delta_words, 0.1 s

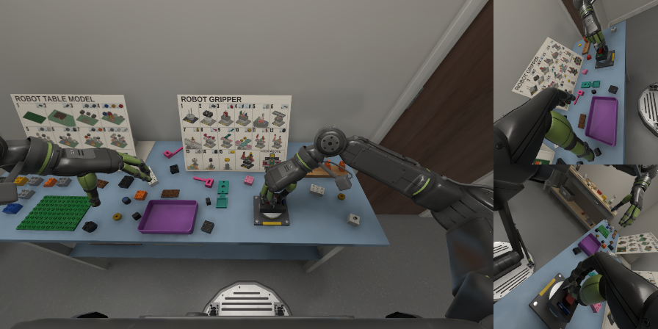R 87 462 266, -5 100 -2, -97 -5 -25, 3, tips 15 38 124, 23 55 125, 6 57 124, -10 43 56, -22 42 51. L -303 362 238, 0 100 0, -77 0 -63, 96, tips 15 12 123, 21 -106 124, 4 -106 125, -13 -107 122, -28 -104 102. Base. Head 0 49. Camera 1401, 0 75 66, 100 0 0

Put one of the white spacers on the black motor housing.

R down 4 close 3t502512496i499494498m499495497r500499500l501499501 L right 0 B500500500 E500500
